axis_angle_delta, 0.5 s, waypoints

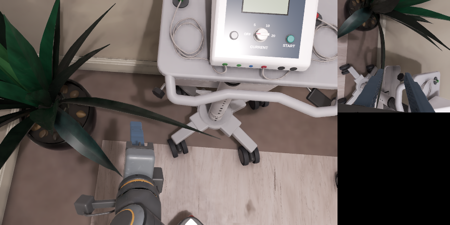R 519 -253 929, 58 -41 -70, 40 -61 69, 48. Camera 356 -192 1582, 22 -22 -95, -71 -70 0

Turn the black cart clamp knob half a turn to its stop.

position: 4.5 -3.8 -7.2; rotation: -0.85 0.07 -0.53 34.9
